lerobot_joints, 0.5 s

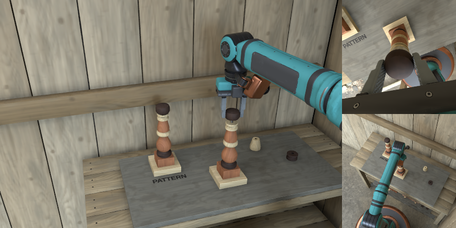R joints -32 -9 98 0 91 -158, 482 264 1065, 0 0 -100, 17 -98 0, 48. Camera -521 342 1602, 87 11 -48, 11 -99 -2
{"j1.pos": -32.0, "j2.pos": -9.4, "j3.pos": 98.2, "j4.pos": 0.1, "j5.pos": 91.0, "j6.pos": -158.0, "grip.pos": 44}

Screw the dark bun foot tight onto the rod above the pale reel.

{"j1.pos": -32.1, "j2.pos": -9.5, "j3.pos": 99.3, "j4.pos": 0.1, "j5.pos": 90.0, "j6.pos": -158.0, "grip.pos": 25}
